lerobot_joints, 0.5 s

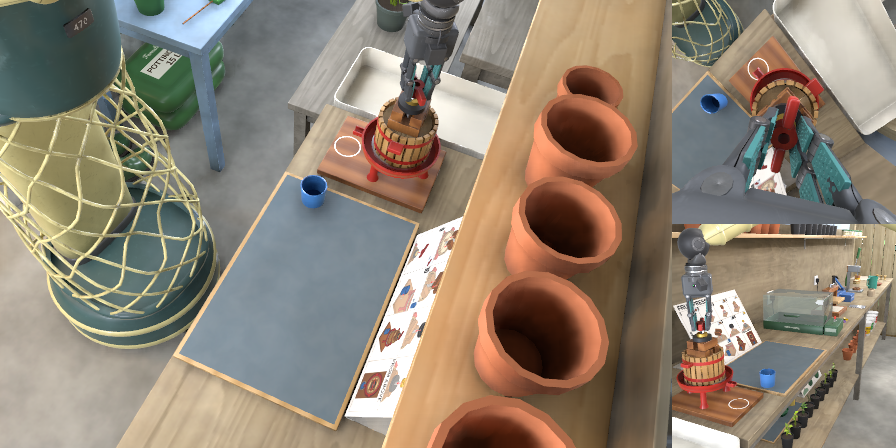R joints 117 -13 54 71 -47 -65 114, 736 311 266, -1 0 -100, 76 65 -1, 27. Torso joints 776. Base. Camera 962 -488 1010, -22 49 -84, 86 51 8
{"j1.pos": 117.0, "j2.pos": -12.7, "j3.pos": 54.0, "j4.pos": 71.4, "j5.pos": -46.9, "j6.pos": -64.8, "j7.pos": 114.3, "grip.pos": 24, "t1.pos": 775.8, "forward.pos": 0.0, "left.pos": 0.0, "turn_left.pos": 0.0}

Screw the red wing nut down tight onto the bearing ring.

{"j1.pos": 116.8, "j2.pos": -12.7, "j3.pos": 54.2, "j4.pos": 71.2, "j5.pos": -46.8, "j6.pos": -64.8, "j7.pos": 114.0, "grip.pos": 77, "t1.pos": 775.9, "forward.pos": 0.1, "left.pos": 0.0, "turn_left.pos": 0.0}
